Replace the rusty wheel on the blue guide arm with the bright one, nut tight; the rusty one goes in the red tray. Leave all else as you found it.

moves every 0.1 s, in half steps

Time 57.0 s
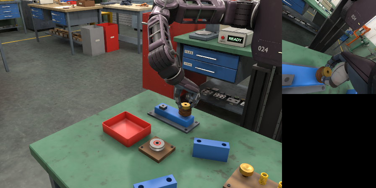C527 R536595420501600500594500534023t514520604i520556605m505556604r492535548l482534543e521522468

R502498500500380502500t499512497i499494499m500496499r500501499l500501500e559412375
R502498500500380502500t499514497m500496499e560430398
R502498502500378502500i499493499m500495499e552452425
R502500502500380502500i499492498
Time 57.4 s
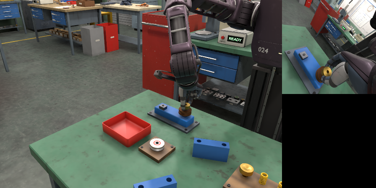C527 R536594420500600500538500592023t514521604i521557605m505557605r492536547l482535543e532508447

R502500502500380502500
R502500502500378500500m500494498e527468478
R502500500500378500500
R502500500500382500500
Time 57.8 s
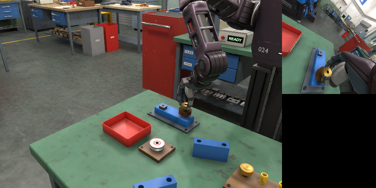C527 R536594420500600500458500591023t513521604i521556605m505556605r492536547l482535543e538502442

R502500500500380500500
R502500502500382500500e490484531
R502500500500382500500e473496548
R502500500500380500500
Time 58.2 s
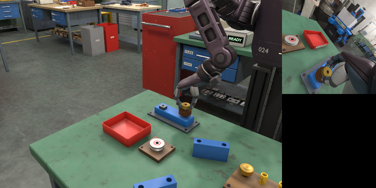C527 R536594420500600501405500531023t513521604i521556605m505556605r492536547l482535543e536498447

R502500500498380500500e458504578
R502500500498380500500e442526615
R502500502498382500500e436546646
R502500502498382500500e449550659
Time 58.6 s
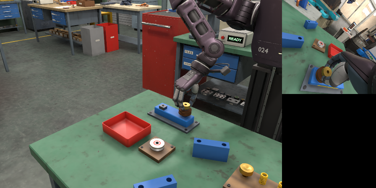C527 R536594420500600500413500450023t513521604i521556605m505557605r492536547l482535543e527501468

R502500500500386500500t499510498i499495499m500496499e468548646
R502500500498406500500t500503499i499498499m500498499e486536611
R500500500498430500500t500498500i500501500m500501500e496524574
R500500500498464500500t501497500i500503500m500503500e498516542
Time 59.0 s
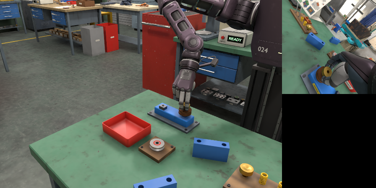C527 R536594420500600500458500409024t513521604i521557605m505558605r492536547l482535543e523508490

R500498500500492500500t500495500i500504500m500505500e499516520
R502498498500524498500t500495500i500506500m500505500r500499504l501498502e493536514
R502498498500554500500i499504500r500499503l501498503e486562507
R500500500500584500500t500499500r500498506l500499505e483572483
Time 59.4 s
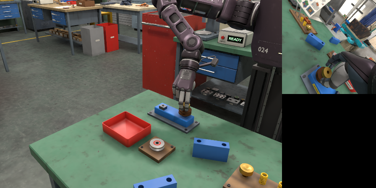C527 R536594420500600500452500412036t513515604i521563605m505564605r492535550l482533545e521515493

R500500502500606500500r500500503
R504502498500616498500r500500503l500500503e501488380
R506500496502620500500r500500502e529420332
R500498496502622504500r500499502e554398325
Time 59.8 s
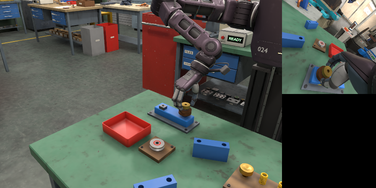C527 R537595420502600500405502468036t513515604i520564605m505564605r492534554l482533549e521515472

R498496500502624504500l500500501e566416354
R498496502502624502500e570436384
R498496502500622502500r500500501e555464417
R500496498500622502500e539488442
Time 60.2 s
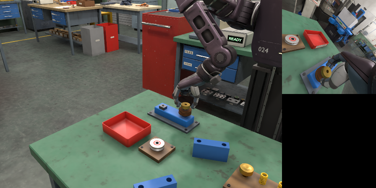C527 R536594420501600500413501549036t513515604i520564605m505564605r492534555l482533550e533502449

R500498498500622502500e520506463
R500498498500620500500
R502500500500620500500e494522494
R502500500500620500500e492518500
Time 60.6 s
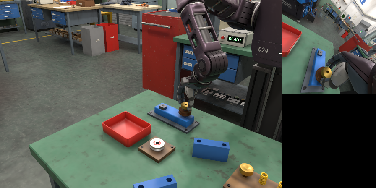C527 R536594420500600500478500598036t513515604i520564605m505564605r492534556l482533550e535505444

R502500500500618500500
R504498500500620498500e476518529
R502498502500620498500
R502500500500618500500e465518558
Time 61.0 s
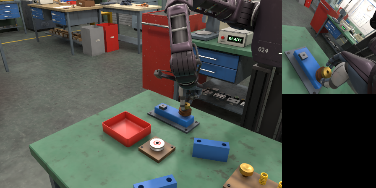C527 R536594420500600500557500582036t513515604i520564605m505564605r492534556l482533550e531508449

R504500500500618500500e456528581
R504498500500618500500e452540607
R504498502500620500500e455548627
R502498502500620500500e465552634
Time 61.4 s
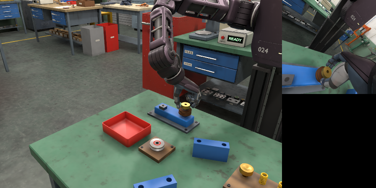C527 R536594420500600500599500514036t513515604i520564605m505564605r492534556l482533550e522515468

R502498500500618500500e481540627
R502500500500618500500e494524616
R504500500498616500500t499505500i500495500m500495500e504512604
R504498500498594500500e506510580
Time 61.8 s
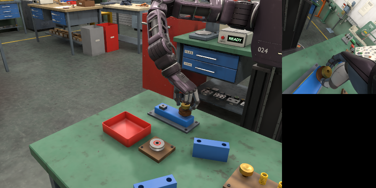C527 R536595420500600501578501437034t513516604i520563605m505563605r492534556l482533550e520521491

R504496498498566500500t500504500i500495500m500495500e507508554
R504498498500536500500t500503500i500495500m500495500
Rt500503500i500499500m500494500e501510514
Rt500501500i500499500m500499500
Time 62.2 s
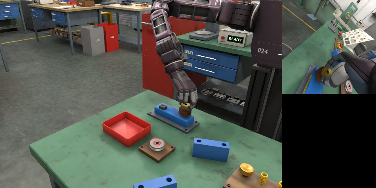C527 R536594420500600500555500417026t512520604i520558606m505558606r492534556l482533550e521522498

Rt501507498i499496499m500497498r500500499l501500499
R502500500500500500500t502511498i499495499m500496498r500500497l501500498
Rm500495498
Ri500494499m500494498r500500497l500500498
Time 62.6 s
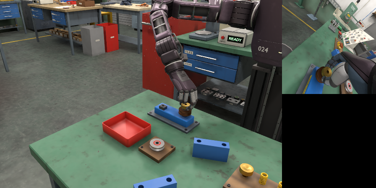C527 R536594420500600500555500416024t512521604i520558605m506558605r492534553l482533548e521523498

R502500500500486500500l500500498
R502500500500462500500r500500498
R502500500500432500500r500500498l501501498
R502500500500404500500
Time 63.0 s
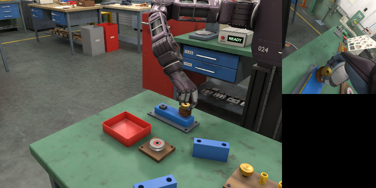C527 R536594420500600500573500432023t513521604i521557606m506557605r492534551l482533546e520526495

R502500500500388500500t500510497r500500498l500500498
R502500500500380500500
R504500500500380500500t500512497i498493498m499493498r500501498l500500498
R504500500500380502500t500513497i498492498
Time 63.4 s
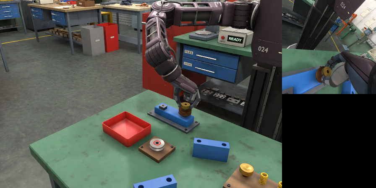C527 R536594420501600500600499504023t513521604i520557606m505557605r492534549l482534544e519530478

R504500500500378502500t500514497l500501499e536400360
R502498500500380502500t499515496r499501499e556380357
R500498500500382502500e565406378
R500500502500380502500e559440409
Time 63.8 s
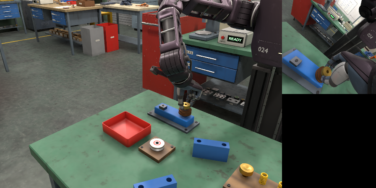C527 R536594420501600499565500576023t514521604i520557606m504556605r491535547l482535543e528511452

R502500502500380502500
R502500502500380502500
R502500502500378502500e531468472
R502500500500378502500t497514496m501494498r500501499
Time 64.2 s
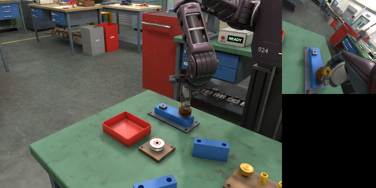C527 R536594420500600500488500599023t514521604i520557606m504556605r491535547l482535543e536504443

R502500500500380500500
R502500502500382500500
R502500502500382500500e501474518
R502500502500382500500e480490539
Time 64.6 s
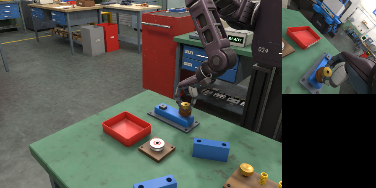C527 R536594420500600500419500558023t512521604i520557605m505556605r491536547l482535543e539498444

R502500500500380500500
R502500500498380500500e464498568
R502500502498380500500e447516599
R502500502500380498500e433538636
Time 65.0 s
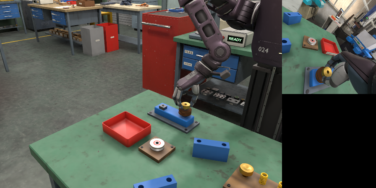C527 R536594420500600500402500479023t511521604i520557605m505557605r491536547l482535543e532498457

R502500502500380500500e441550656
R502500502498382500500e459550659
R502500502498394500500t500507499i500496499m500497499e477542635
R500500502498418500500t501500500i500500501m500499500e493528591
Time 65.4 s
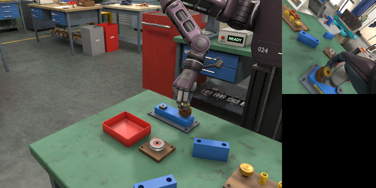C527 R536594420500600500440500420023t511521604i520557606m505557605r491536547l482535543e523507485

R500500500498448500500t500497500i500502500m500502500e497518556
R500498500500476498500t500496500i499504500m500504500e500514530
R500498500500508498500t500494500i500506499m500506500r500500501l500500501e495526520
R500500500500538498500t500496500r500497503l501498502e491550513
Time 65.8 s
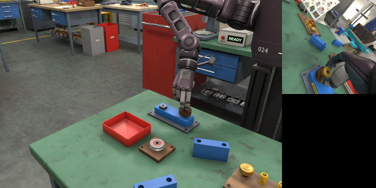C527 R536594420500600500466500406032t512517604i520561606m505562606r491536547l482535543e522510492

R502500498500570500500i500502500r500498505l500499504e484572497
R500500500500596500500r500499503l500499503
R502500500500614500500t501500500r500500502e493524406
R504500498502620500500r500500502l500500501e514454353
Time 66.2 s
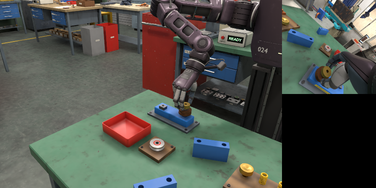C527 R536594421501600500419501441036t512515604i520564606m505564606r492534551l482533547e520520485

R504500496502622502500l500500501e540408327
R498496498502622504500r500500502l501500501e559406344
R498496502502622504500r500500502l501500501e569426370
R498496502502622502500l500500501e564448398
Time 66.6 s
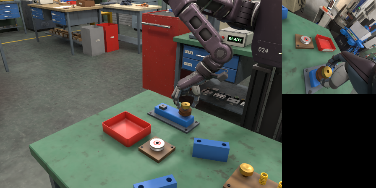C527 R536594420501600500402501519036t513515604i520563606m505564606r492534554l482533548e529505455

R498496500500622502500r500500502l500500501e544476431
R500498498500622502500l500500501e529496452
R502500498500622500500l500500501
R502498498500622500500e499520488
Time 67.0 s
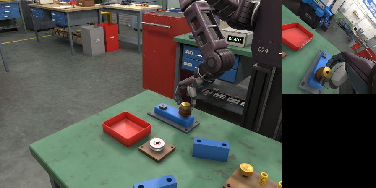C527 R536594420500600500449500586036t513515604i520563606m505564606r492534556l482533549e536503444

R502498500500618500500l501500501e494516498
R502498500500620500500
R502500500500620500500e479520521
R502500502500620498500
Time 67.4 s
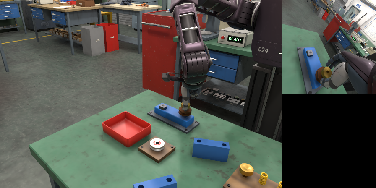C527 R536594420500600500530500596036t513515604i520563606m505564606r492534556l482533550e533507446

R502500502500618500500
R504500500500618500500e462520568
R504498500500618500500e455530593
R502498500500618500500e452544617
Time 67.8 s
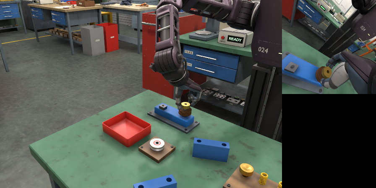C527 R536594420500600500590500544036t513515604i520563606m505564606r492534556l482533550e526511459

R502500502500620500500e459552630
R502498502500618500500e473548632
R504498500500620500500e487536625
R504498500498620500500e500516612
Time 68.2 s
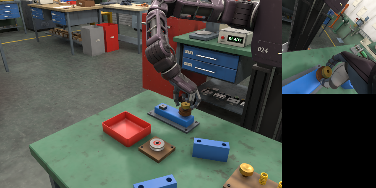C527 R535594420500600501596501473036t513515604i520563606m505564606r492534556l482533550e520520484

R504498500498606500500t500505500i500494499m500494499e505512590
R504498500498580500500e508508566
R504496498498552498500i500494500m500494500e506506540
R504500498500524498500t500504500i500501500m500495500e503508518
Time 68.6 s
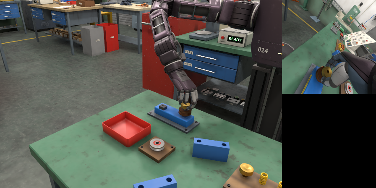C527 R536594420500600500557500418027t513519604i520559605m505559605r492534556l482533550e521522497

Rm500501500
Rt500502499i500498499m500499499
Rt500507498i500494499m500496498r500500498l500500499
Rt501513497i499492499m500492498l500500498
R502500500t501514497i499492499r500500497
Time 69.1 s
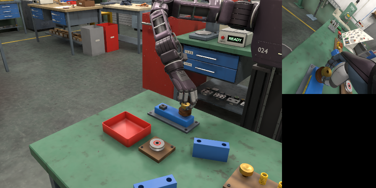C527 R536594420501600500555500416024t513521604i520558605m505557605r492534554l482533549e521522498

R502500500500494502500t501509498i499495499m500496499l501500498
R502500500500464502500r500500498l501500498
R502500500502428500500r500500498
R502500500502398500500t500508498r500500498l500500498
